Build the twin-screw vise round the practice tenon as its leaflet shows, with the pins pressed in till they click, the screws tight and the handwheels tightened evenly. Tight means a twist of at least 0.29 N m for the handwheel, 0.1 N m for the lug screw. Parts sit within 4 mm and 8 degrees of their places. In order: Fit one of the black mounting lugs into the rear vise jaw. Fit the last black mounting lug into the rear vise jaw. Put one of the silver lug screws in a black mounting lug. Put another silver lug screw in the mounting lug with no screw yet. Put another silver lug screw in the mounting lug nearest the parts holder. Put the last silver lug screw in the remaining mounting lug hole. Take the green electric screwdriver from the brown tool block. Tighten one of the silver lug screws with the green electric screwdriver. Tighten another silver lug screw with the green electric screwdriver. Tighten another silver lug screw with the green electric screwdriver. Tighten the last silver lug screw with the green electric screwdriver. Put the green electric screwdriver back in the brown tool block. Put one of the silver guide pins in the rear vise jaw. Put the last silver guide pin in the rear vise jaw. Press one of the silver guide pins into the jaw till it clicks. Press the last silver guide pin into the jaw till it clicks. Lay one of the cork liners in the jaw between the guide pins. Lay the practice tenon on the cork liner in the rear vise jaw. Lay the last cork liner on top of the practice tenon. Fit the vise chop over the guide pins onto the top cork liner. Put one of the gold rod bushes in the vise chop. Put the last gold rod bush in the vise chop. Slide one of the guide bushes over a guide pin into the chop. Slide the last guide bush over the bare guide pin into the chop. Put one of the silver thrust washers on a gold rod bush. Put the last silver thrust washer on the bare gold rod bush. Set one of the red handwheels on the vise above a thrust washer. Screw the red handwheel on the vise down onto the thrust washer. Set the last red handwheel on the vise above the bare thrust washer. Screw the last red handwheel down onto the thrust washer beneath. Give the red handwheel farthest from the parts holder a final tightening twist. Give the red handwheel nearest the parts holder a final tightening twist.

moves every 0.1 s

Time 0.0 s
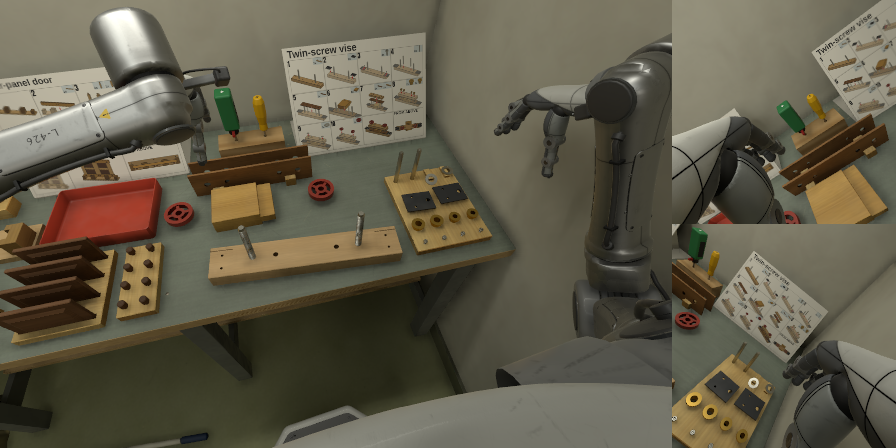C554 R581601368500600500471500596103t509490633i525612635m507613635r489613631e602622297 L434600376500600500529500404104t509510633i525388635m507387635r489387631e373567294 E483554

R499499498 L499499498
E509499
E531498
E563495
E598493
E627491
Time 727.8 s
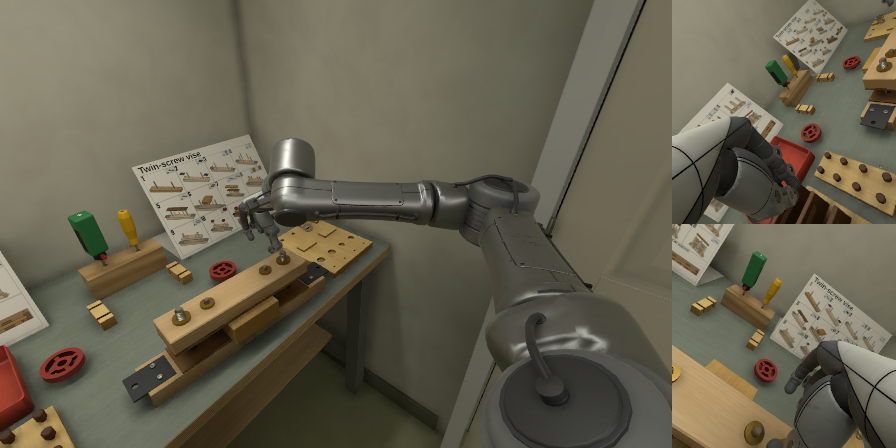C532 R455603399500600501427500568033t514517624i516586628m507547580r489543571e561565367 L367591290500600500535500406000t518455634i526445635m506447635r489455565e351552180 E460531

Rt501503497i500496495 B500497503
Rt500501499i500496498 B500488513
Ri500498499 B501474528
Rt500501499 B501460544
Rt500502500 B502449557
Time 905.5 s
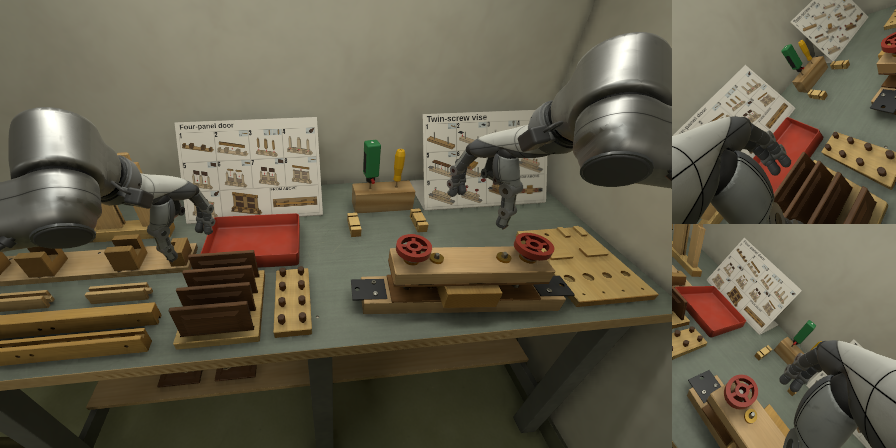C538 R553574362500600500464500593083t510501634i526601636m507601636r489544571e636542291 L433590359500600500468500405060t512487634i526411635m507412635r489456572e352551283 E499537

hold
hold
hold
hold
hold
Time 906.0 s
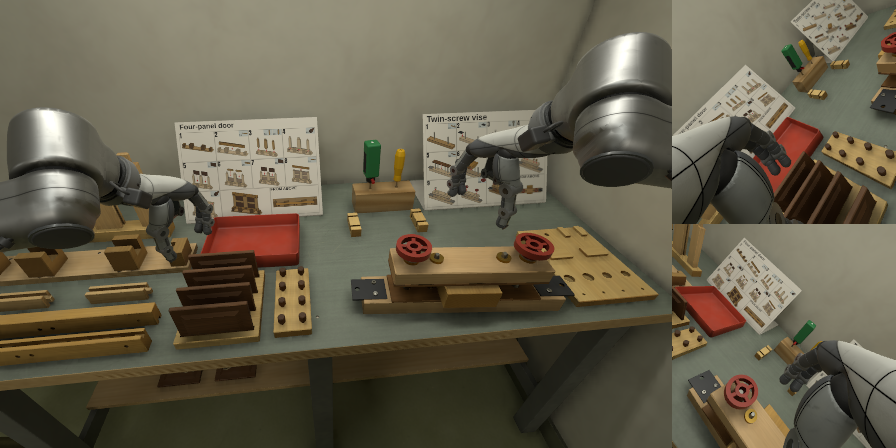C538 R553574362500600500464500593083t510501634i526601636m507601636r489544571e636542291 L432590359500600500468500405060t512487634i526411635m507412635r489456572e352551282 E499537

hold
hold
hold
hold
hold
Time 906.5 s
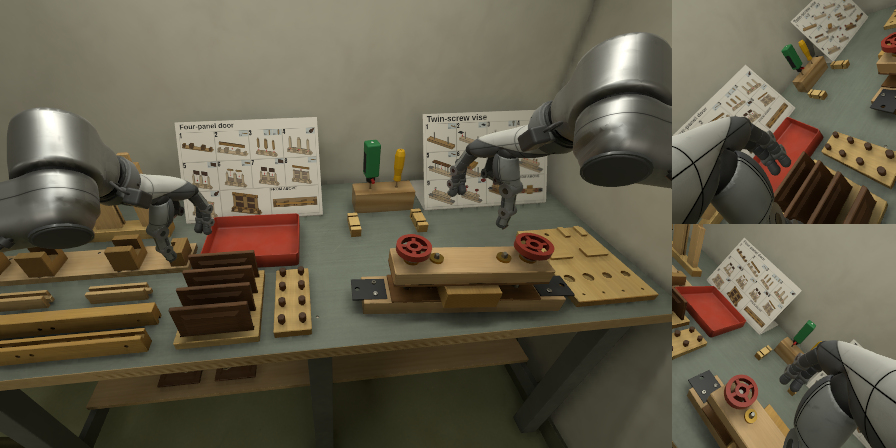C538 R553574362500600500464500593083t510501634i526601636m507601636r489544571e636542291 L432590359500600500468500405060t512487634i526411635m507412635r489456572e352551282 E499537

done
